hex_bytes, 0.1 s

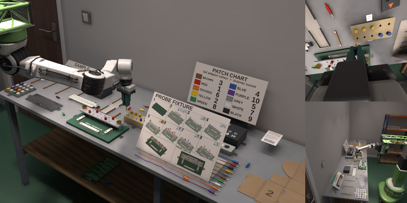R -122 955 1680, 1 100 0, 81 0 -58, 11. Base. Camera 1079, 1 49 87, 100 -3 0

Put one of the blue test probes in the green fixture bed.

72E7047DB800800800FF1800800800
